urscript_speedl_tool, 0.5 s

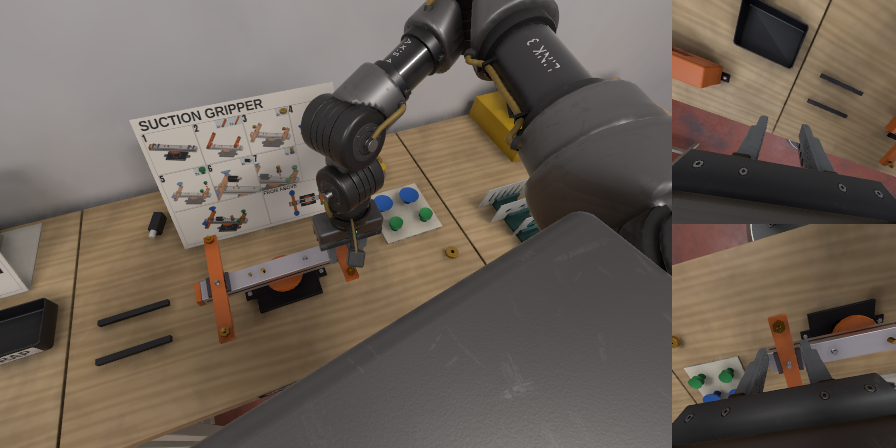R 19 551 306, 0 100 0, -94 0 -33, 44. L -534 459 92, 0 100 0, 87 0 49, 44. Base. Head -30 56. Camera 1537, 0 83 56, 100 0 0

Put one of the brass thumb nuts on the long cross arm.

speedl(in_tool([0.012, -0.147, -0.012, 0.00, 0.00, -0.58]), a=5) # right
rq_move(152) # right
speedl(in_tool([0.000, 0.000, 0.000, 0.00, 0.00, 0.00]), a=5) # left
rq_move(152) # left
set_base([0.000, 0.000, 0.000])
set_head([0.00, 0.00])
